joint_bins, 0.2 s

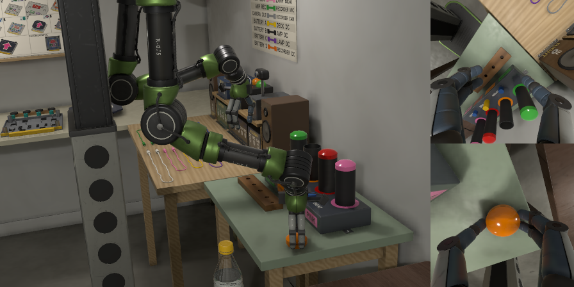R joints 20 -11 84 41 -76 80, 373 -254 22, 0 0 -100, -38 -93 0, 51, tips 0 -34 145, 12 34 147, -12 34 147. L joints -8 -19 125 -27 -77 -137, 388 227 227, 0 0 -100, 81 59 0, 67, tips 0 43 146, 12 -41 146, -12 -41 146. Torso joints 815. Base. Camera -149 -1471 713, 24 92 -30, 96 -27 -6

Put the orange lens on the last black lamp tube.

118 125 143 127 125 144 72 128 128 128 128 127 127 128 127 127 128 128 128 128 128 128 135 128 128 128 128 128 128 128 128 128 128 128 128 128
